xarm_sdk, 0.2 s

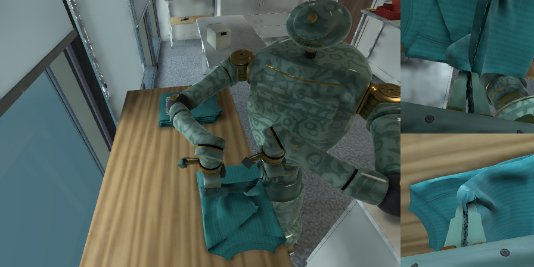R 495 -101 964, -4 -4 -100, -72 -69 5, 4. L 355 30 965, -4 -3 -100, -73 -69 5, 5. Base. Camera 847 156 1617, -57 -47 -68, -60 80 -4
right.set_servo_cartesian([495.0, -101.3, 964.2, 176.8, -0.1, -46.2])
right.set_gripper_position(33)
left.set_servo_cartesian([355.4, 30.5, 965.0, 177.3, 0.3, -46.6])
left.set_gripper_position(40)
base.move(0.0, 0.0, 0.0)

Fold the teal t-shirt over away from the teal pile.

right.set_servo_cartesian([494.2, -102.2, 964.9, 176.9, -0.2, -46.2])
right.set_gripper_position(0)
left.set_servo_cartesian([354.4, 29.7, 965.5, 177.3, 0.3, -46.6])
left.set_gripper_position(53)
base.move(8.8, 8.1, 0.1)
